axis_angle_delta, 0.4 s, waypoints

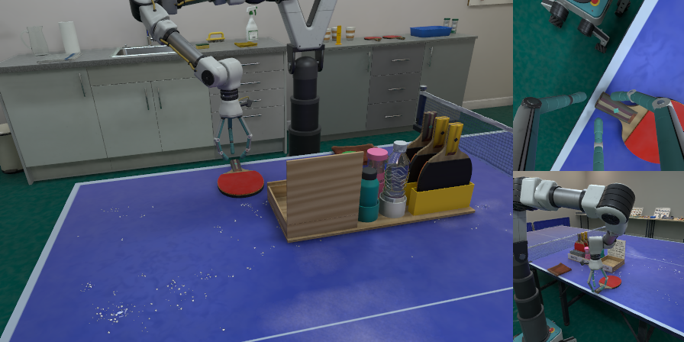R 275 -354 41, 0 0 -100, 100 -2 0, 48, tips 0 -30 200, 26 15 199, -26 15 200. Base. Camera 1500 -491 576, -88 16 -44, 19 98 -4

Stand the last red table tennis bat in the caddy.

position: 0.1 0.1 -1.0; gripper: 4.8; thumb: 0.0 0.0 0.0; index: -0.1 0.0 0.0; middle: 0.0 0.0 0.0
base: 0.0 0.0 0.0
